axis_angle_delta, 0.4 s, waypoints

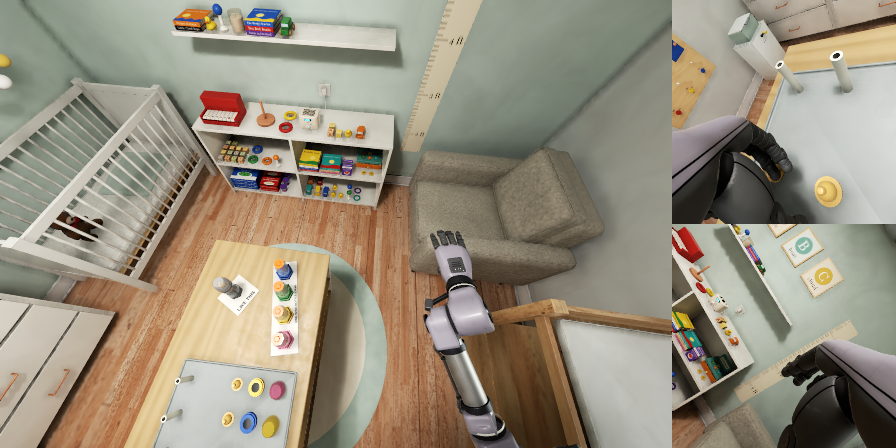R 408 -369 1163, 42 -38 -82, 89 2 45, 96, tips 15 -12 123, 26 105 124, 5 106 125, -16 106 122, -40 102 103. L -27 424 884, 8 -27 -96, 54 -80 27, 45, tips 15 -17 124, 23 -76 125, 5 -77 125, -11 -40 66, -27 -38 60. Base. Camera 224 -12 1800, 48 -9 -87, -19 -98 0

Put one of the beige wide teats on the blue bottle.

right position: 0.0 0.0 0.0
left position: -7.0 3.0 -2.9; rotation: 0.85 0.32 0.42 15.6; gripper: 4.4; thumb: 0.0 0.0 0.0; index: 0.0 0.0 0.0; middle: 0.0 0.0 0.0; ring: 0.0 0.0 0.0; little: 0.0 0.0 -0.1
base: 0.0 0.0 0.0
